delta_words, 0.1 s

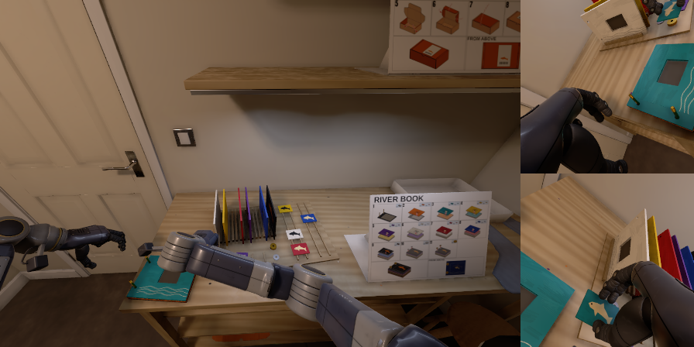R -186 567 341, 0 100 0, 0 0 100, 29, tips 15 25 124, 24 68 125, 7 71 125, -10 42 56, -22 41 51. L -486 548 331, 0 100 0, -62 1 -79, 63, tips 15 -7 124, 24 -86 125, 6 -86 125, -10 -41 66, -21 -39 60. Base. Camera 665, 0 57 82, 100 0 0

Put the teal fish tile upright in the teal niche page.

R left 49 down 18 near 10 cw 1 close 15t502507498i500498499m500496499r500500500l501499501 L right 0t500500500i500500500m500500500l500500500 B500500500
